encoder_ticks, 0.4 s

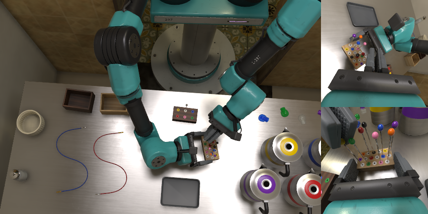R joints 5 64 87 -126 -64 -145, 691 -21 33, -18 92 -34, 98 19 0, 90. L joints -19 45 116 -22 -25 -164, 663 -16 116, 58 -59 -56, -46 -80 37, 6. Camera 877 -163 1230, -27 -2 -96, -4 100 -1
2109,2778,3036,616,1318,401,90,1835,2559,3371,1797,1763,186,6

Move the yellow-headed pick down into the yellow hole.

2109,2778,3036,616,1318,401,82,1829,2543,3367,1790,1783,201,4
